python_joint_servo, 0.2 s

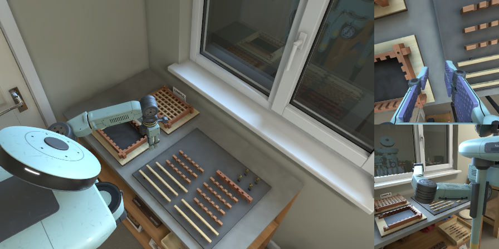R joints -96 100 77 114 75 98 -15, 566 264 97, -1 0 -100, -9 -100 0, 32. Torso joints 618. Base. Camera 141 -542 1250, 41 52 -75, 81 -58 4
arm.servo_j([-1.679, 1.750, 1.343, 1.996, 1.314, 1.707, -0.265])
arm.gripper.move(0.032)
torso.move(0.618)
base.move(0.000, 0.000, 0.000)

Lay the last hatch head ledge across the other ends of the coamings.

arm.servo_j([-1.575, 1.751, 1.342, 2.006, 1.304, 1.701, -0.213])
